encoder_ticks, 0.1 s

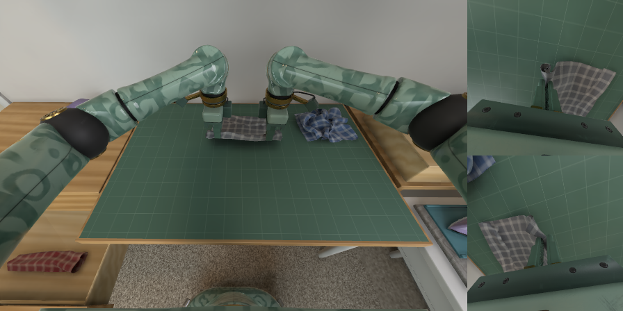R joints 94 24 -85 82 119 -110 7, 569 -112 892, 1 1 -100, -100 7 -1, 8. L joints 87 11 -73 72 114 -121 5, 578 51 891, 1 0 -100, 100 -7 1, 3. Torso joints 254. Base. Head 0 52. Camera 178 0 1281, 62 0 -78, 0 -100 0
3119,2318,1086,2975,3397,793,2128,8,3042,2178,1218,2863,3340,667,2100,3,254,0,0,2048,2049,2635

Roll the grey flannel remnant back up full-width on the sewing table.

3145,2336,1078,3028,3434,776,2172,6,3065,2203,1204,2926,3393,644,2158,0,254,0,0,2048,2049,2636
